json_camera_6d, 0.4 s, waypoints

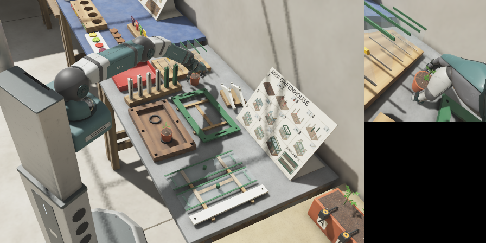R 68 -235 2006, -19 55 81, 84 -34 43, 71, tips 15 4 124, 21 90 125, 4 90 125. Base. Camera 1233, 5 -73 -68
{"arm": {"position": [0.068, -0.235, 2.006], "rotation": [-0.513, -0.760, 0.400, 0.838, -0.341, 0.426], "gripper": 0.071, "thumb": [0.015, 0.004, 0.124], "index": [0.021, 0.090, 0.125], "middle": [0.004, 0.090, 0.125]}, "base": [0.000, 0.000, 0.000]}

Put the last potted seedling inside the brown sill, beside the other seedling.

{"arm": {"position": [0.068, -0.235, 2.006], "rotation": [-0.511, -0.759, 0.402, 0.840, -0.342, 0.422], "gripper": 0.060, "thumb": [0.015, 0.010, 0.124], "index": [0.021, 0.085, 0.125], "middle": [0.004, 0.085, 0.125]}, "base": [0.000, 0.000, 0.000]}
